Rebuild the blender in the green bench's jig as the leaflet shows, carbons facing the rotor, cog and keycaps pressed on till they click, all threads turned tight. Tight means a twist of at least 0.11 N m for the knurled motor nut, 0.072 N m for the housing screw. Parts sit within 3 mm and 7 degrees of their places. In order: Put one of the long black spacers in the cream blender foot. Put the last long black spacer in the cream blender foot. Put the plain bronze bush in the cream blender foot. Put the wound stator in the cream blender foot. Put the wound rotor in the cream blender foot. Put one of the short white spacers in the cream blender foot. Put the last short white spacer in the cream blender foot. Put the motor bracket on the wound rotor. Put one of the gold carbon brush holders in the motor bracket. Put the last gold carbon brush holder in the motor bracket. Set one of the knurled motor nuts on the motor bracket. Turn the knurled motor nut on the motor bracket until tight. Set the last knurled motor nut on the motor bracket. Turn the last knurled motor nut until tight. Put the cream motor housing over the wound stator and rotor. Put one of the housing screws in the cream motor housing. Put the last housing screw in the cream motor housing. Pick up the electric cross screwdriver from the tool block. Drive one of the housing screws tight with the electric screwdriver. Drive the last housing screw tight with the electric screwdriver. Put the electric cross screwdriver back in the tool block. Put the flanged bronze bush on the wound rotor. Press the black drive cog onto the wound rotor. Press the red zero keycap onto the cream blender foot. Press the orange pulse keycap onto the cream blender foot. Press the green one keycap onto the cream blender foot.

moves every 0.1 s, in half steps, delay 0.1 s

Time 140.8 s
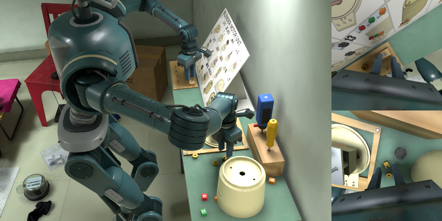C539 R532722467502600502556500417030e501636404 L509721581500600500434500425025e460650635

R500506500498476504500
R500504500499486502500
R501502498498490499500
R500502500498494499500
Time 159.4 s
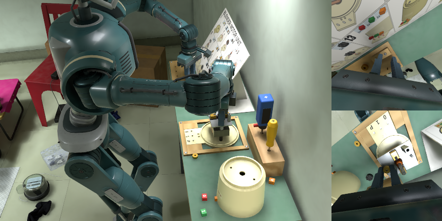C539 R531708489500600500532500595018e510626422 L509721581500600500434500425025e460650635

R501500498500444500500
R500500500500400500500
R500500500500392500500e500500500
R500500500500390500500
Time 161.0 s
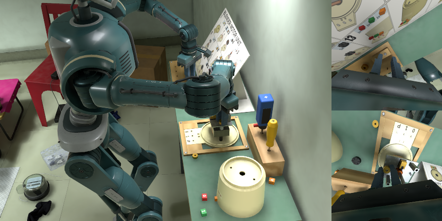C539 R531708489499600501456499590019e510627421 L509721581500600500434500425025e460650635

R503500499500608500500e499490502
R503500499500610500500
R503500499500596500510
R501500498500522500507
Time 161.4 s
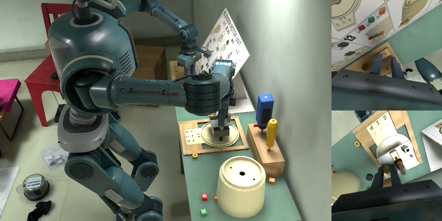C539 R531708489499600500532500595019e510626422 L509721581500600500434500425025e460650635

R501500498501442498500
R500500500500400500500
R500500500500392500500e500500500
R500500500500392500500
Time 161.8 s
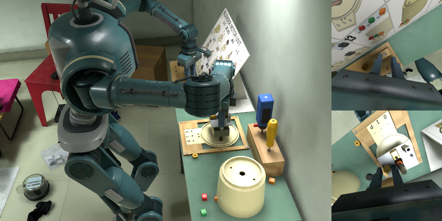C539 R531708489500600501512499599026e510627421 L509721581500600500434500425025e460650635

R500500500500392500500
R500500500500392500500
R500500500498392499500
R500500500500392500500e500498500
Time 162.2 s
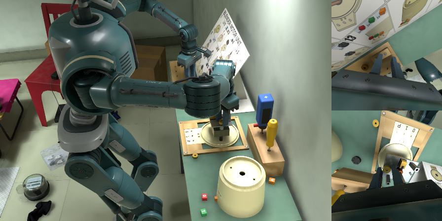C539 R531708489499600501439499579026e510627421 L509721581500600500434500425025e460650635

R499500502500406500486
R500500500500478500500
R498500499500556500500
R500500500500600500500
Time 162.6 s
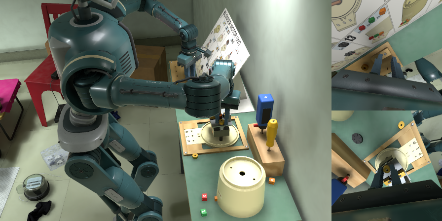C539 R531708489499600500407499536019e510627421 L509721581500600500434500425025e460650635

R500500500500608500500
R500500500500608500500e501494503
R501500498500610500490
R501500498500610500500
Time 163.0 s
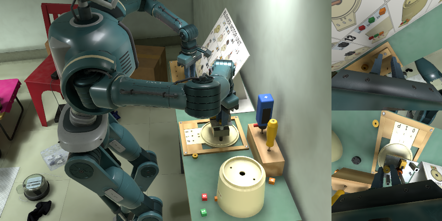C539 R531708489499600500456499590019e510627421 L509721581500600500434500425025e460650635

R501500498500610500500e499492502
R501500498500610500500
R501500498500594500510
R501500498500520500507
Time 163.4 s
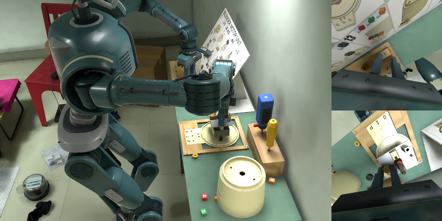C539 R531708489499600500541500591019e510626422 L509721581500600500434500425025e460650635

R501500498500442500500
R500500500500400500500
R499500502500392500500e500498500
R499500502500392500500
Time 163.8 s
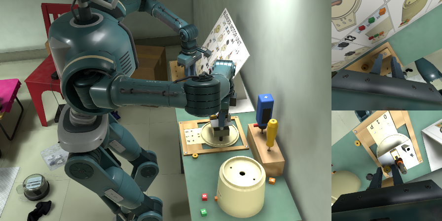C539 R531708489499600500503500600026e510626421 L509721581500600500434500425025e460650635

R499500502500392500500
R500500500500392500500
R501500498500392500500
R500500500500392500500
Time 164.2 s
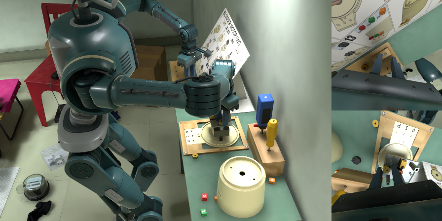C539 R531708489499600500439499579026e510627421 L509721581500600500434500425025e460650635

R500500500500406500486e500498500
R500500500500478500500
R500500500500556500500
R500500500500600500500
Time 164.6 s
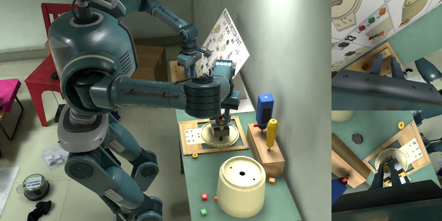C539 R531708489499600500407499537019e510627421 L509721581500600500434500425025e460650635

R500500500500608500500
R500500500501610498492e499490502
R500500500501608498500
R503498499500608500500
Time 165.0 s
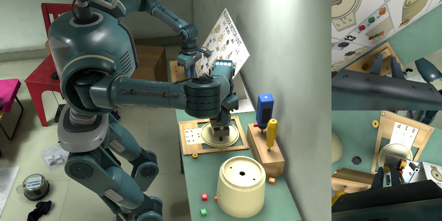C539 R531708489500600501456499590019e510627421 L509721581500600500434500425025e460650635

R501498498502610501500
R501498498500610500500
R501498498500602500500
R501498498500564500500e501494503
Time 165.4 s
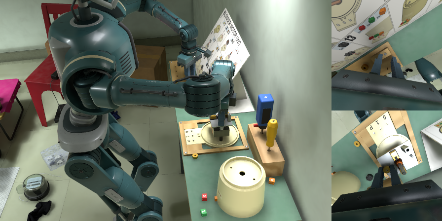C539 R531708489500600501541500591019e510626421 L509721581500600500434500425025e460650635

R501498498500524500500
hold
hold
R501498498500456500510
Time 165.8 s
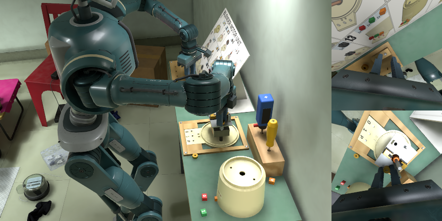C539 R531708489500600501558500581019e510626422 L509721581500600500434500425025e460650635

R501498498500414500507
R500500500500392500500
R500502500498392499500e501500503
R500502500498392499500
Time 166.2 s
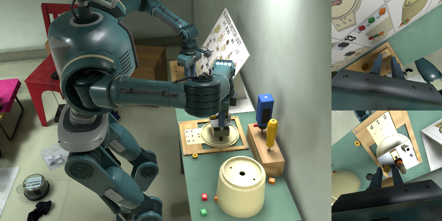C539 R531708489499600501513499599026e510627421 L509721581500600500434500425025e460650635

R499500502500390500500
R500500500500390500500
R501500498500392500500
R500500500500392500500e500500500
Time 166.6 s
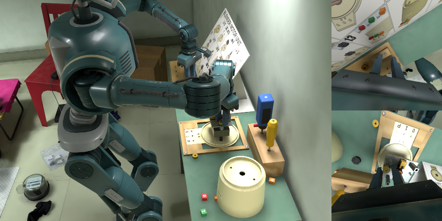C539 R531708489500600501439499579026e510627421 L509721581500600500434500425025e460650635

R500500500500406500486
R500500500500478500500
R500500500500556500500
R500500500500600500500
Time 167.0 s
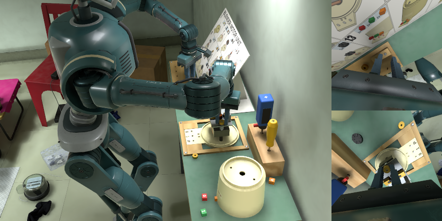C539 R531708489500600501407499537019e510628421 L509721581500600500434500425025e460650635

R500500500500608500500e500490504
R500500500500610500500
R500500500500610500490
R500500500500608500500
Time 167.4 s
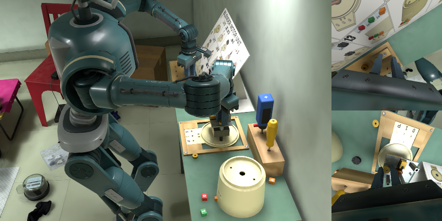C539 R531708489500600500456499590019e510626421 L509721581500600500434500425025e460650635

R500500500500606500500
R500498500500610500500
R500498500500596500510e501494503
R501498498500522500507
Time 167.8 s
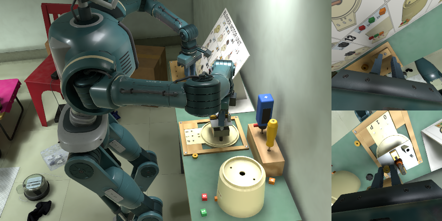C539 R531708489500600500532500595019e510626422 L509721581500600500434500425025e460650635

R501500498500442500500
R500502500500400500500
R500500500500390500500e500502500
R500500500500392500500
